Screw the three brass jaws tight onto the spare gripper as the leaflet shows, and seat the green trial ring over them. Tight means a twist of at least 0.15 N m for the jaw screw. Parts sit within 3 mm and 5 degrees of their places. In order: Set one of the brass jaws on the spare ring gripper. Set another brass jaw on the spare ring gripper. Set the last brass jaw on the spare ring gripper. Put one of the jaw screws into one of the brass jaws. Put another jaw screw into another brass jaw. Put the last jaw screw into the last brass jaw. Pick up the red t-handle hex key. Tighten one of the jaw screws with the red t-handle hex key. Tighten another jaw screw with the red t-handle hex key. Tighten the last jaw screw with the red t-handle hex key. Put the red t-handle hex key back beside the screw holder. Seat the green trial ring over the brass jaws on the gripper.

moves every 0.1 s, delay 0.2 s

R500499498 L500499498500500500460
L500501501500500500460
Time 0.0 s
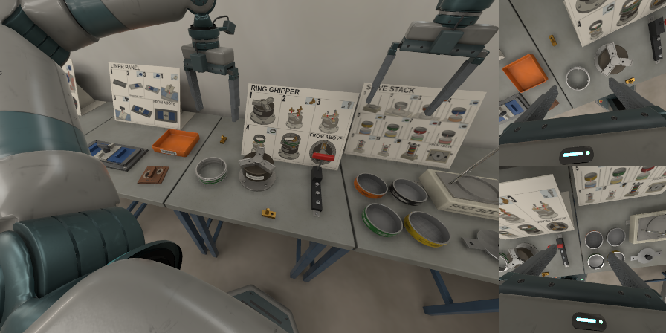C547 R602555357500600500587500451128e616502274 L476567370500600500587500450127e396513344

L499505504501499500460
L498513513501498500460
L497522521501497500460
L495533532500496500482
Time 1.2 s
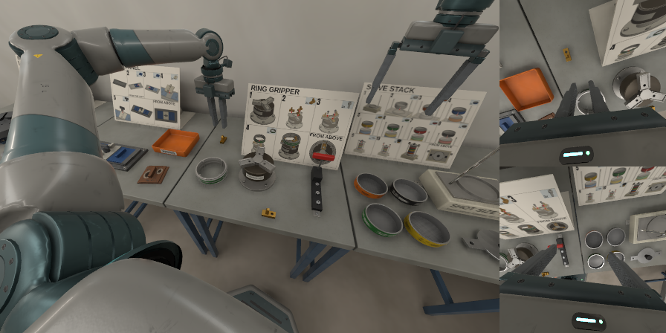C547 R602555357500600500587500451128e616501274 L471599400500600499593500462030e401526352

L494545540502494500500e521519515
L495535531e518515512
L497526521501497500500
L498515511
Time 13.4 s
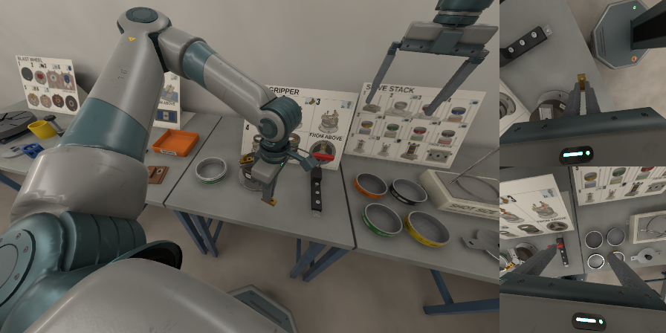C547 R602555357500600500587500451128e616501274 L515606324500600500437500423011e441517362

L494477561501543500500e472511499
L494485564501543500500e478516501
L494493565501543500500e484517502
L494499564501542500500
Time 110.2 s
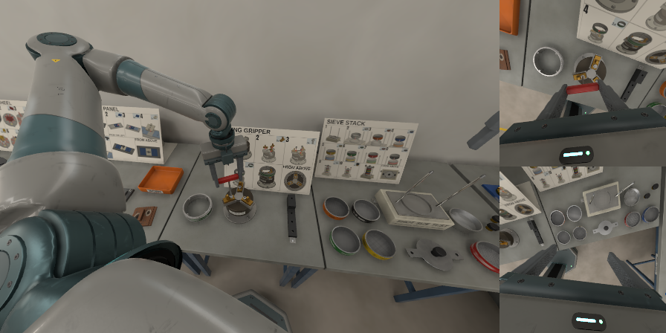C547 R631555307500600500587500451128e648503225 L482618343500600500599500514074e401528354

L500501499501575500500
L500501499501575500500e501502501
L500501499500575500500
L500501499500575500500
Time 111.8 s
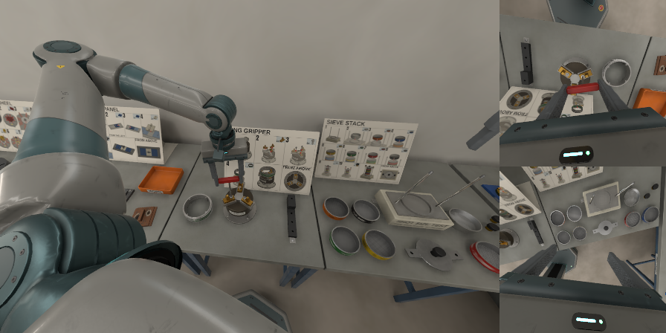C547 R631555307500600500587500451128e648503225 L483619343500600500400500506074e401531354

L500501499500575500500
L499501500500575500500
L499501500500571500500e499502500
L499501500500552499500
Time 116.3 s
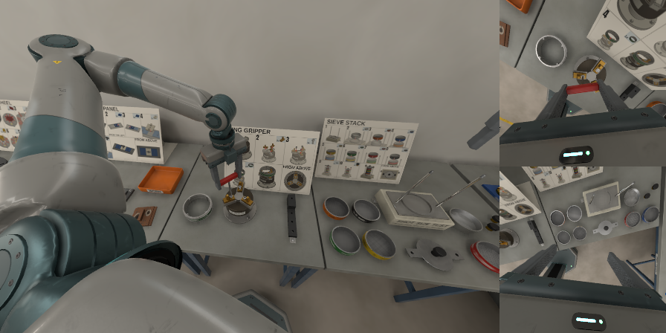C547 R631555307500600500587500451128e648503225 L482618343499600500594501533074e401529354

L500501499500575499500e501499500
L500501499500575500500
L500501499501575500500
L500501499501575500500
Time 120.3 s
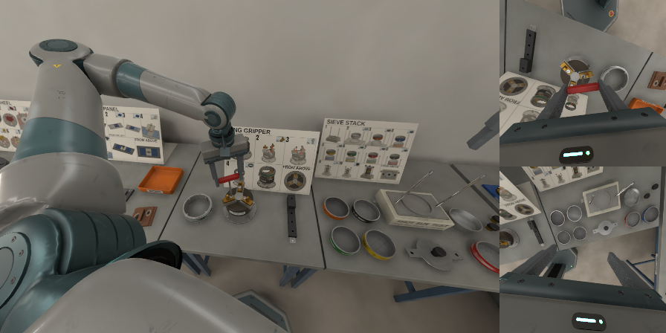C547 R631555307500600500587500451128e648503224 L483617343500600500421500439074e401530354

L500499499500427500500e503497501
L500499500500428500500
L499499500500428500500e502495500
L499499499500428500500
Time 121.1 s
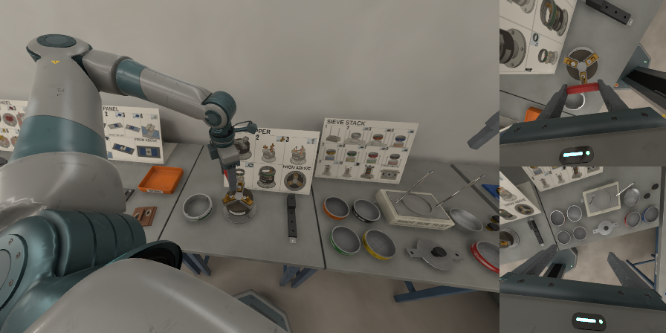C547 R631555307500600500587500451128e648503224 L483617343500600500558500419074e401528354

L500499499500427500500
L500499499500427500500
L500499499500428500500e501499501
L499500498500428499500
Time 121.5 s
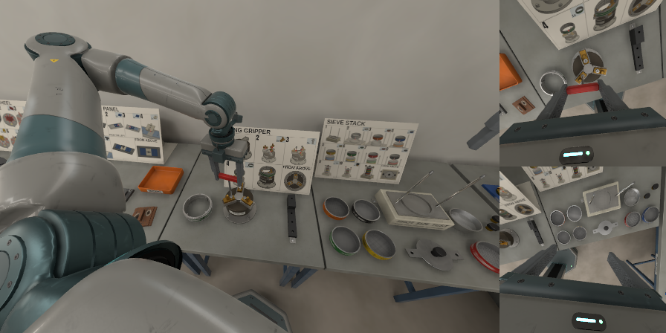C547 R631555307500600500587500451128e648503224 L483617343500600500600500498074e401527353

L499499498500428499500e501496499
L499500498500431499500
L499503499500450500500
L500507499500475500500
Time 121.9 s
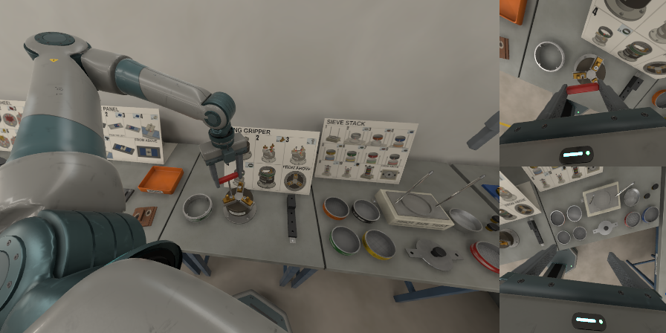C547 R631555307500600500587500451128e648503224 L482617343500600500572500569074e401527353

L500507499500512500500
L500504499501542500500e503502502
L500501499501562500500e501503502
L500501500500571500500
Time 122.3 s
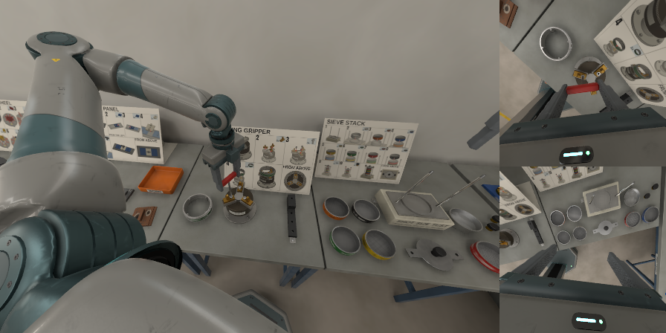C547 R631555307500600500587500451128e648503225 L482619343500600500580500560074e402528354

L500501500500574500500e501502501
L500501500500574500500
L500501500500575500500
L501501499501575500500e502502502
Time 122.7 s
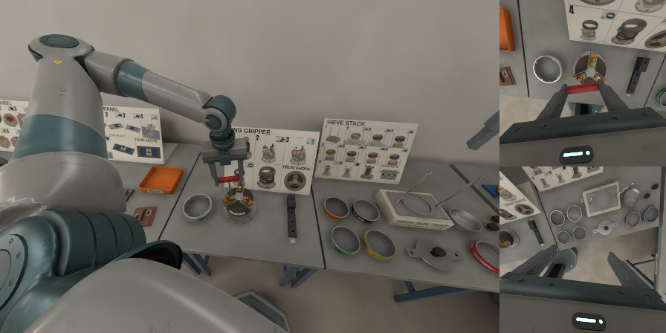C547 R631555307500600500587500451128e648503225 L483619343500600500600500493074e402528354

L501501499500575500500
L500501499501575500500
L500501499500575500500e501502501
L500501499500575500500
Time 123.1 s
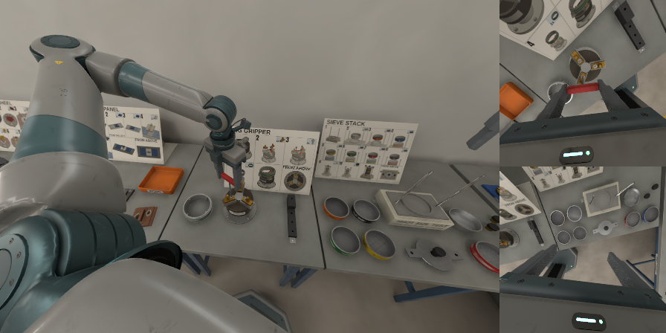C547 R631555307500600500587500451128e648503225 L483619343499600500562500421074e402529354

L500501499500575500500
L500501499500575500500e501502501
L500501499500575499500
L500501499500575499500e501501500
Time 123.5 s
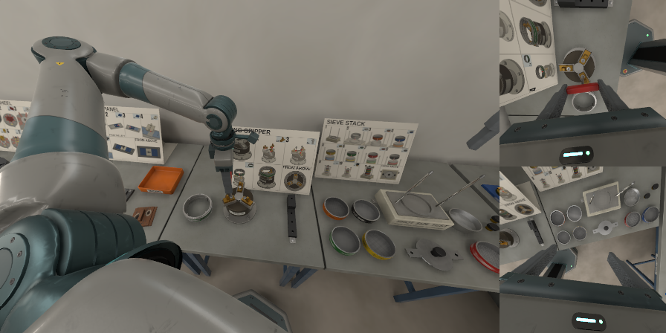C547 R631555307500600500587500451128e648503225 L483619343499600500483500402074e402530354

L500501499501574499500
L500501499501575500500
L500501499501575500500e501502501
L500501499500575500500
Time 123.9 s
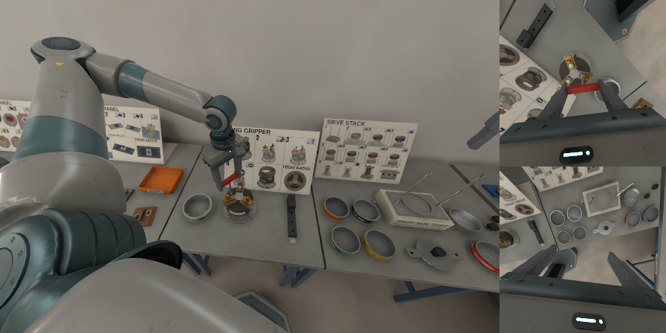C547 R631555307500600500587500451128e648503225 L483619343500600500410500456074e402530354

L499501499500575500500
L499501499500575499500e499501499
L499501499500575499500
L499501499500575499500
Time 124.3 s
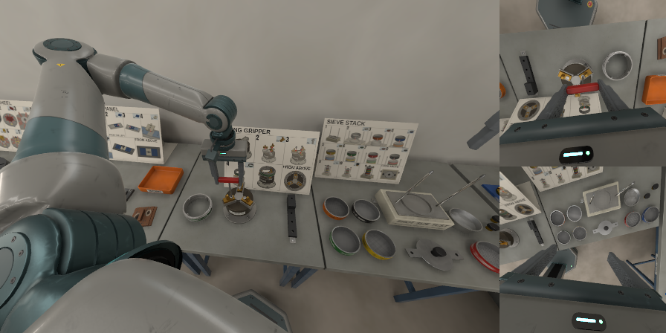C547 R631555307500600500587500451128e648503225 L483619343499600500404499527074e401530354

L500501499501575500500
L500501500500571500500e501502501
L500501500500551500500
L500501500500529499500
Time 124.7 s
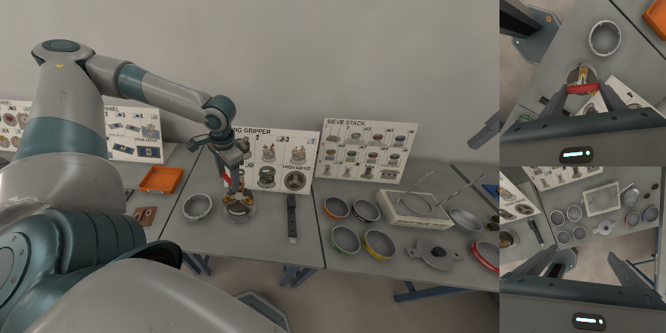C547 R631555307500600500587500451128e648503225 L483619343500600500455500589074e401531354

hold
hold
hold
hold
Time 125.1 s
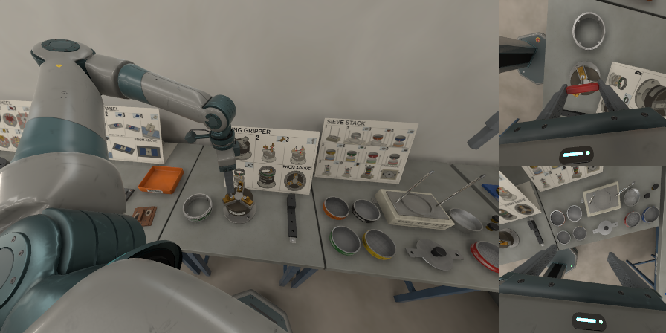C547 R631555307500600500587500451128e648503225 L482619343500600500478500598074e401530354

L500496499501495500500
L500493499501486500500
L500492499500467499500
L500494499500449499500e501495499
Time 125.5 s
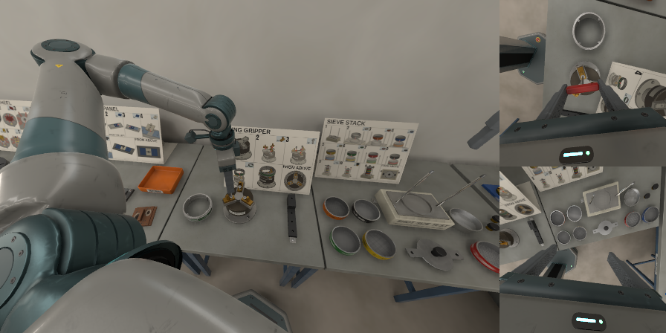C547 R631555307500600500587500451128e648503224 L482618343500600500470500595074e401530354

L500496498500436499500
L500498498500430500500
L500499499500428500500
L500500499500428500500e504496501
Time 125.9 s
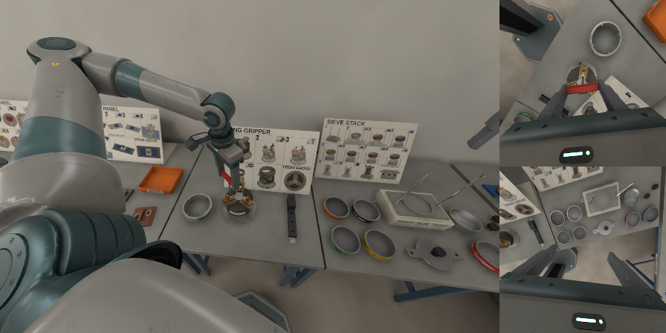C547 R631555307500600500587500451128e648503224 L483617343501600500422500562074e401529354

L500499499500428500500
L500499499500427500500
L500499499500427500500e503496501
L500499499500427500500
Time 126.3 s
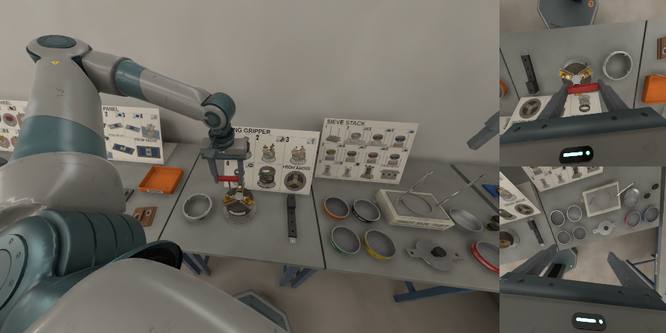C547 R631555307500600500587500451128e648503224 L483617343500600500403500475074e401528354

L500499500500428500500
L500499500500428500500e502499502
L500499500500427500500e502496501
L500499499500427500500
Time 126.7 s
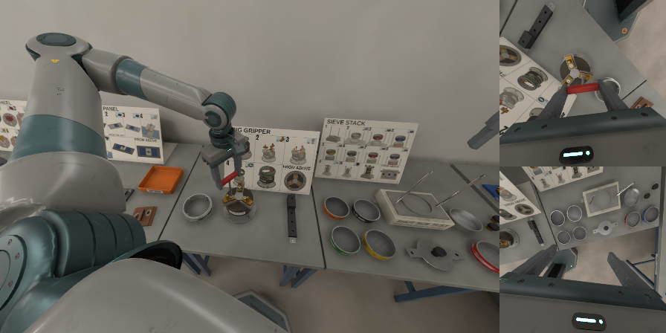C547 R631555307500600500587500451128e648503224 L483617343500600500452500412074e401528354

L499499499500427499500
L499499499500427499500e501499500
L499499499500427499500
L499499499499428500500e503495500
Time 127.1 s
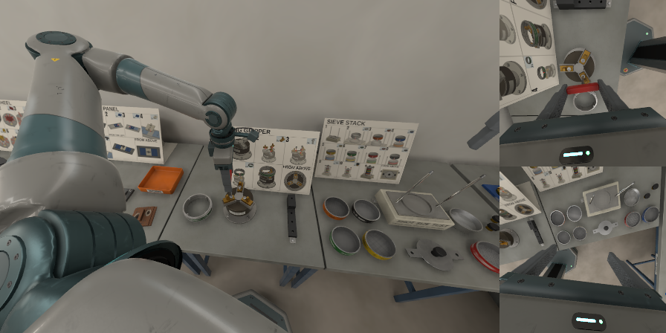C547 R631555307500600500587500451128e648503224 L483617343500600500521500402074e401527353

L499499499499428500500
L500499499500428500500
L500499499500427500500e502498501
L499499499500427500500
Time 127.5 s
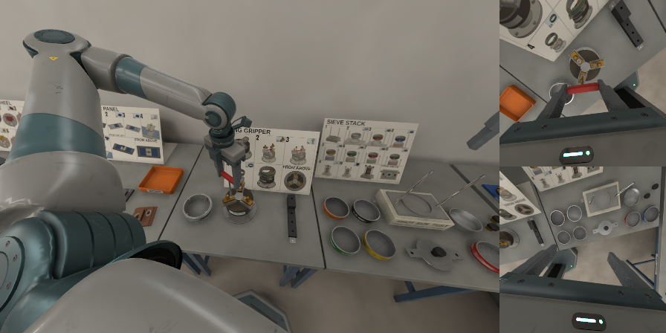C547 R631555307500600500587500451128e648503224 L483617343500600500586500449074e402526353

L499499499500427499500e498505500
L499499499500427499500
L499499498500427499500
L500500498500431500500
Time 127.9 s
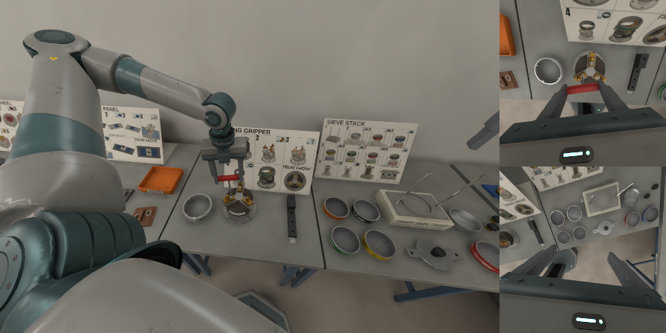C547 R631555307500600500587500451128e648503224 L482617343500600500593500538074e401527353

L499504498500450500500
L500507499500476500500
L500507499500511500500
L500504499501540500500
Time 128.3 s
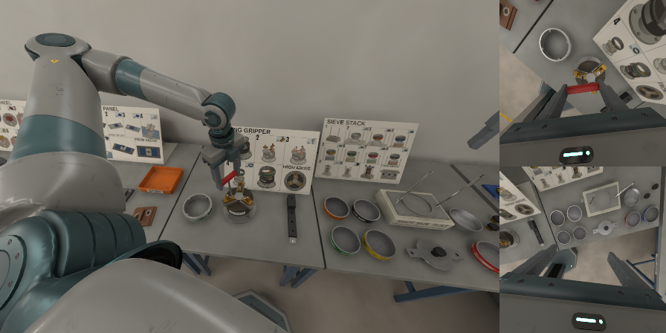C547 R631555307500600500587500451128e648503224 L482618343500600500562500578074e401528354

L500501500501558500500e502503502
L500501500500566500500
L500501500500569500500e502500501
L500501500500570500500
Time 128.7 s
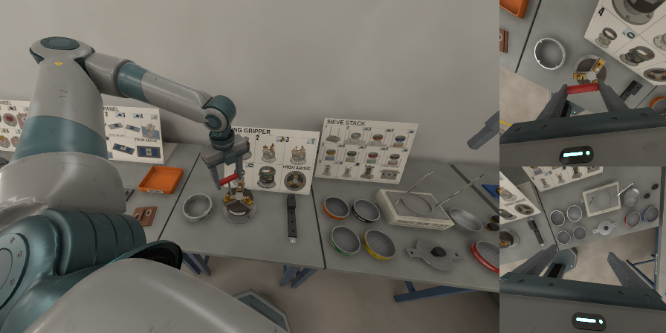C547 R631555307500600500587500451128e648503225 L482619343500600500593500537074e401530354

L500501499500570500500
L500501499501570500500e502502501
L500501499501571500500
L500501499500571500500
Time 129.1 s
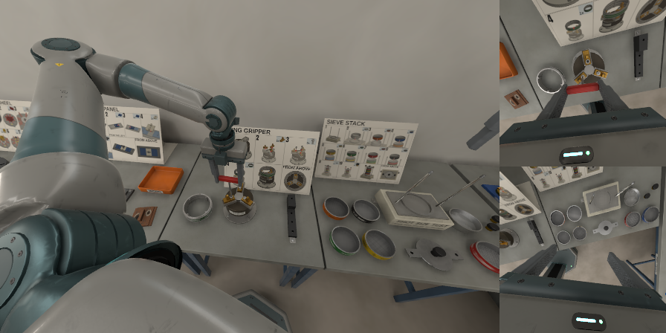C547 R631555307500600500587500451128e648503225 L483619343500600500592500461074e401530354

L500501499500571500500e502501501
L500501499500570500500
L500501499500570500500
L500501499500570500500e502500501
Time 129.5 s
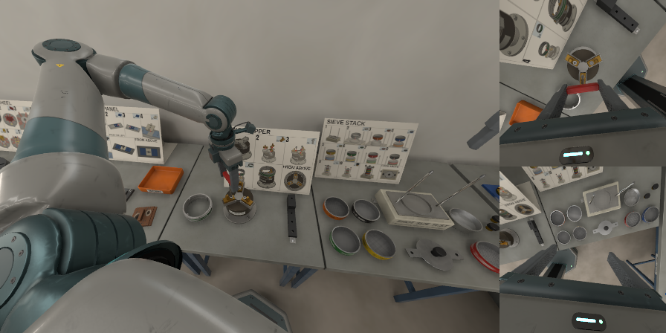C547 R631555307500600500587500451128e648503225 L483619343500600500528500404074e401530354

L500501499500570500500
L500501499500570499500
L500501499501571499500
L500501499501571499500e501501500
